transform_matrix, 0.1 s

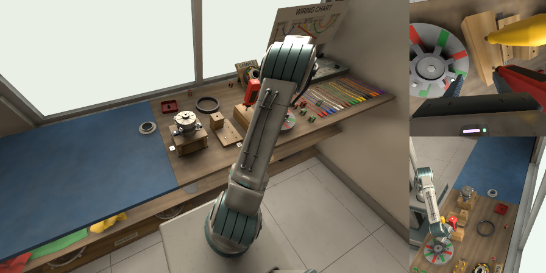R 443 -375 106, 8 38 -92, 21 90 39, 69. Camera -7 119 577, 59 -26 -76, -41 -91 0
matrix: -0.974 0.213 0.080 0.443 0.228 0.897 0.378 -0.375 0.009 0.387 -0.922 0.106; gripper: 0.069

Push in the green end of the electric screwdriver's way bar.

matrix: -0.974 0.214 0.073 0.445 0.226 0.903 0.367 -0.370 0.013 0.373 -0.928 0.098; gripper: 0.068
